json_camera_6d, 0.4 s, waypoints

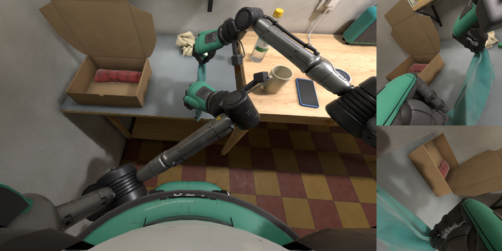R 57 -257 573, 0 9 100, -100 -7 1, 0, tips 15 40 124, 21 51 126, 4 52 125, -12 47 121, -28 49 110. L 40 -82 484, -1 16 99, 69 71 -11, 0, tips 15 -37 125, 21 -50 126, 3 -48 125, -13 -47 122, -27 -49 109. Base. Head 0 55. Camera 542, 0 -46 -89
{"right": {"position": [0.057, -0.257, 0.573], "rotation": [-0.073, 0.993, -0.090, -0.997, -0.072, 0.006], "gripper": 0.000, "thumb": [0.015, 0.040, 0.124], "index": [0.021, 0.051, 0.126], "middle": [0.004, 0.052, 0.125], "ring": [-0.012, 0.047, 0.121], "little": [-0.028, 0.049, 0.110]}, "left": {"position": [0.040, -0.082, 0.484], "rotation": [0.720, -0.685, 0.114, 0.694, 0.711, -0.111], "gripper": 0.000, "thumb": [0.015, -0.037, 0.125], "index": [0.021, -0.050, 0.126], "middle": [0.003, -0.048, 0.125], "ring": [-0.013, -0.047, 0.122], "little": [-0.027, -0.049, 0.109]}, "base": [0.000, 0.000, 0.000], "head": [0.001, 0.959]}

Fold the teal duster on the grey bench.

{"right": {"position": [0.054, -0.246, 0.580], "rotation": [-0.073, 0.993, -0.089, -0.997, -0.073, 0.006], "gripper": 0.000, "thumb": [0.019, 0.069, 0.110], "index": [0.019, 0.033, 0.117], "middle": [0.004, 0.045, 0.122], "ring": [-0.012, 0.047, 0.121], "little": [-0.028, 0.049, 0.110]}, "left": {"position": [0.036, -0.070, 0.490], "rotation": [0.719, -0.685, 0.115, 0.694, 0.711, -0.111], "gripper": 0.000, "thumb": [0.019, -0.070, 0.110], "index": [0.019, -0.033, 0.118], "middle": [0.005, -0.041, 0.121], "ring": [-0.013, -0.047, 0.122], "little": [-0.027, -0.050, 0.109]}, "base": [0.000, 0.000, 0.000], "head": [0.001, 0.959]}
